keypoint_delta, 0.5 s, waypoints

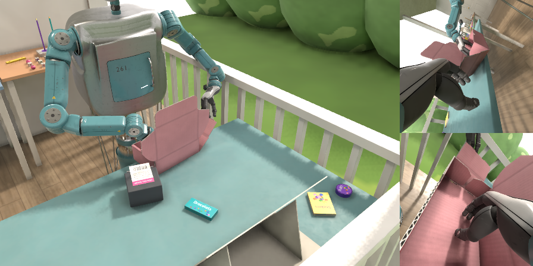R -164 849 1128, 4 100 1, 90 -4 43, 36, tips 15 21 124, 21 72 125, 4 72 125. L 39 798 1377, 18 85 -50, 55 34 76, 45, tips 15 -15 124, 21 -74 125, 4 -78 125. Base. Camera 1628, -1 55 84, 100 2 0

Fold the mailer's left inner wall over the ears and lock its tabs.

R498508499507499504499499500t498503500i500500500m501500500 L501527481523462451534482492t500492500i500503500m500505500 B500500500
